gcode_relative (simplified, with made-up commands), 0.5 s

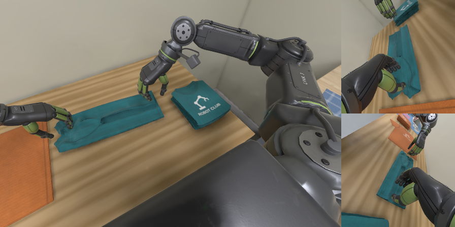R 412 -145 131, 1 -1 -100, 9 100 -1, 34, tips 15 23 124, 21 72 126, 4 72 126, -12 72 122, -28 74 110. L 458 203 83, 0 0 -100, -23 97 0, 44, tips 15 -17 125, 21 -76 125, 4 -76 125, -12 -77 121, -28 -79 109. Base. Head -28 55. Camera 86 -33 497, 51 -27 -82, -47 -88 0

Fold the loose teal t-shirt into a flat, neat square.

T1 G91 G1 X-0.5 Y0.7 Z-11.1 A0.0 B0.0 C0.0 S46.0
T2 G91 G1 X12.6 Y-50.2 Z-0.4 A0.0 B0.2 C-3.3 S45.8
T2 M100 (little) -0.1 -1.0 0.0
